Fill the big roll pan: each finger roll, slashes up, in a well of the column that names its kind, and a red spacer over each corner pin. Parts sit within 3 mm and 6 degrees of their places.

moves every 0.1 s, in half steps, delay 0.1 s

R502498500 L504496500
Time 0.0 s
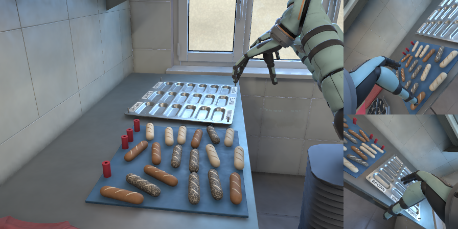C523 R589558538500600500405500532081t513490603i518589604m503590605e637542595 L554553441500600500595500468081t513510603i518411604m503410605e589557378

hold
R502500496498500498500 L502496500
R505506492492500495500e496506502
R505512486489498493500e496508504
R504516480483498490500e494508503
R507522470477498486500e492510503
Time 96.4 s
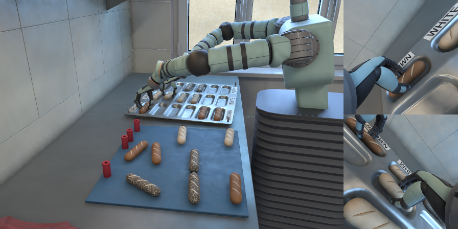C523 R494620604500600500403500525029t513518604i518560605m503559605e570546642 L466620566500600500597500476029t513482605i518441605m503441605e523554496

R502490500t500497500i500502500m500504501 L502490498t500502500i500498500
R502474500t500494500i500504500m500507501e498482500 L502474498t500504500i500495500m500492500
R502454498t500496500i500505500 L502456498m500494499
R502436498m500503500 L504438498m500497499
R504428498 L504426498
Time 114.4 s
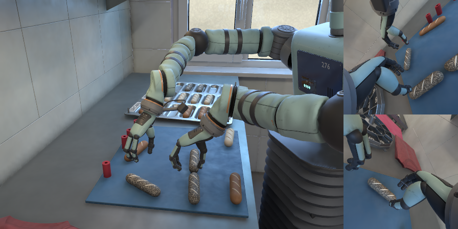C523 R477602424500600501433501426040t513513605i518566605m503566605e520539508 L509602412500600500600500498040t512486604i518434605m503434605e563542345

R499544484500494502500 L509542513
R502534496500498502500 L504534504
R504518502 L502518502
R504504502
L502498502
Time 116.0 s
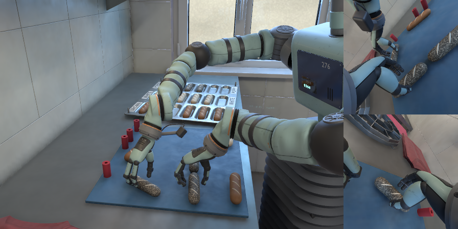C523 R476618419500600501435501424040t513513605i518566605m503566605e521549500 L511617415501600500600499493040t512486604i518434605m503434605e563552347

R504508502t500507500i500495500m500495500 L504508500t500494500i500505500m500504500
R504502502 L504504500
Rt500506500i500495500m500495500 Li500505500m500504500
Rt500505500i500495500m500495500 Lt500496500i500505500m500504500
Rt500500499i500494500m500495500 Lt500496500i500505500m500504500
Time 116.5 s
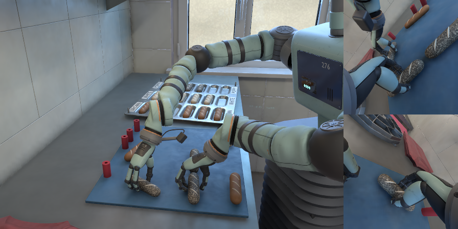C523 R476621419500600501435501424030t513519605i518561605m503561605e521551500 L512621415501600500600499493031t512482604i518439605m503438605e563554347

Rt500503499i500498500m501500500 Lt500501500i499500500m500504500
Rt500505499m500501500 Lt501497499i499502499m500499500
hold
R502494500m500499499 L502494502t500495500i500503500m500499500
R502488500i499498499 L502488502t500497500m500501500
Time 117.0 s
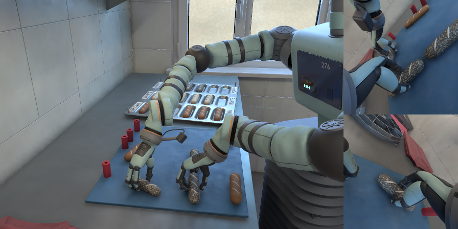C523 R476621419500600501435501424028t513520604i518560606m503561605e521551500 L512621415501600500600499493029t513481604i517440605m503439605e563554347

R504474502 L502474500
R504454502 L502456500
R502438502 L502440502
R504432502 L502432502
R504434500 L502436502
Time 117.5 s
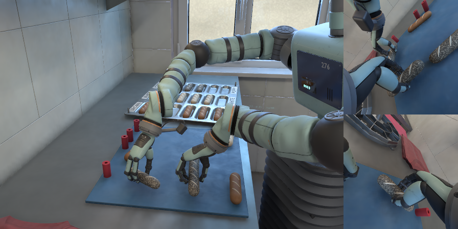C523 R476612419500600501435501424026t513521604i517559605m504560605e520546502 L511612415501600500600499493028t513480605i518441606m503440605e563549346

R502446500 L502446502
R502464502 L502464500
R502482502 Lt500496499i500503499m500501500
hold
hold
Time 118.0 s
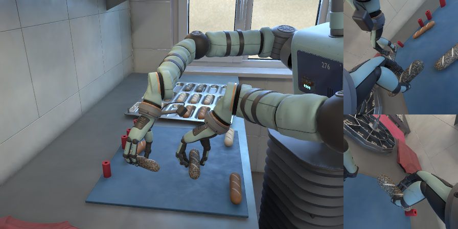C523 R477601419500600501435501424025t513521604i517559605m504560605e520540503 L512601415501600500600499493027t513480605i518441606m503440605e563542345

hold
hold
hold
B500496495
B500489486
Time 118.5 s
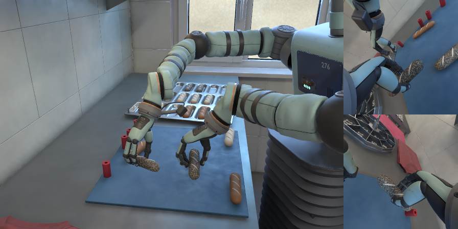C523 R476601419500600501435501424025t513521604i517559605m504560605e520540503 L511601415501600500600499493027t512480604i518441605m503440605e563542346

B500481475
Rt499502500 B500473465
B500466457
Ri501498500 B500459449
B500454441
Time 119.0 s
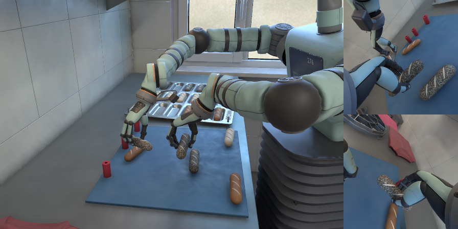C523 R470601453501600501426501433025t512522605i517559605m504560605e523540527 L504601444501600500598499481026t512480604i518442605m503440605e549542365

B499449434
Rt501503499m500499500 B498445429
L504494504 B498442426
B498440423
B498438421
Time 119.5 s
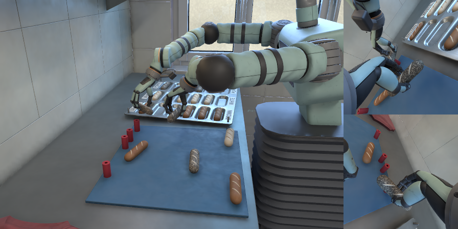C523 R471601525501600501411501454025t513522604i518559605m504560605e541540580 L502601508501600499590499455026t512480604i518442605m503440605e525542417

B498438421
B498440423
B498442426
B498445430
B498450435
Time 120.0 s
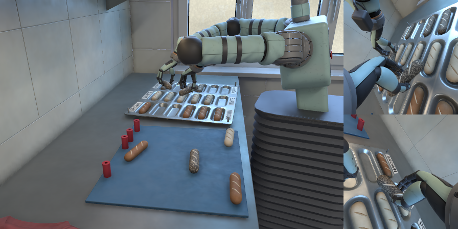C523 R494601601501600500402501482025t513522604i518559605m504560605e577540635 L519601576501600499573499431026t512480604i518442605m503440605e514542483

L502496496502500500500 B499455441
L501496494 B500460449
B500467458
B500474467
B500482477
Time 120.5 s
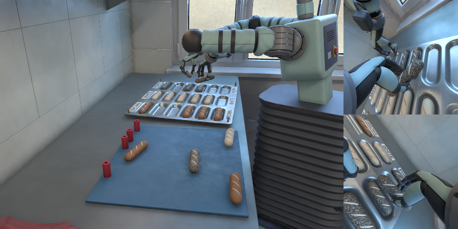C523 R523601648501600500400501502025t513522604i518559605m504560605e613540665 L542601618500600499558499418026t512480604i518442605m503440605e519542531

B500490487
hold
R499496494
hold
hold
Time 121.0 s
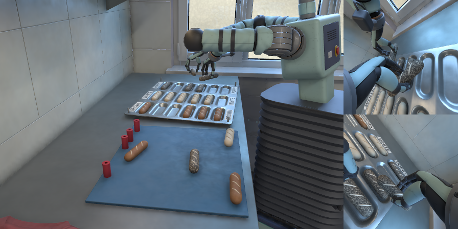C523 R528601654501600500400501505025t513522604i518559605m504560605e621540671 L546601624501600500555499416026t512480604i518442605m503440605e521542541

hold
R522496504500502500500 L486496497500494500500
R540496504500504500500 L465496493500488500500
R560496506500506500500 L445496489500484500500
R578496507500506500500 L431496488500478502500
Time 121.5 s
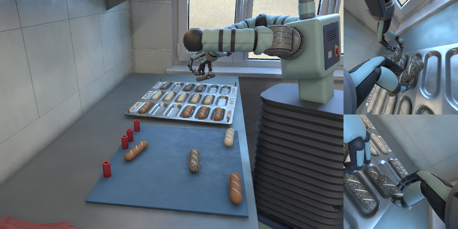C523 R533601655501600500400501507024t513522604i518559605m504560605e624539674 L540601623501600500560499420026t512480604i518442605m503440605e521542539

R582496506500506500500 L425496491500474502500
R578496501500508500500 L428496495500474502500
R571498493500508500500 L434496502500476502500
R566498486498508498500t501502500i499497500m500498500 L441496511500476500500
R558498477498508498500 L448496519502474500500
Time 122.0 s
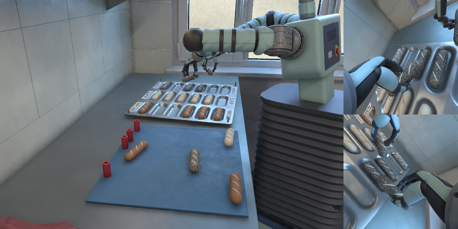C523 R553601655499600500401499514024t513522604i518559605m504559605e640536683 L520601622501600499577499436026t512480604i518442605m503440605e521541535

R551496469500508498500 L453496526502474502500
R544496460500508500500 L463496535500476502500
R536498453500508500500 L470498543500476502500
R529508444500506498500e479504492 L475508550500474502500
R524518438500506498500e467512487 L481518556500474502500
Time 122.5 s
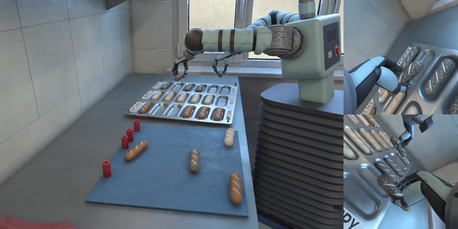C523 R565601645500600500402500522024t513521605i517558606m504558605e645535685 L509601632501600500590499456026t512480604i518442605m503440605e523543546

R520532438500508500500e461528484 L487532557500478502500
R515542443500506500500 L491540553502480502500
R510544455498504500500 L496542540502484502500
R507538470 L500538526502490502500
R505526484 L501526512
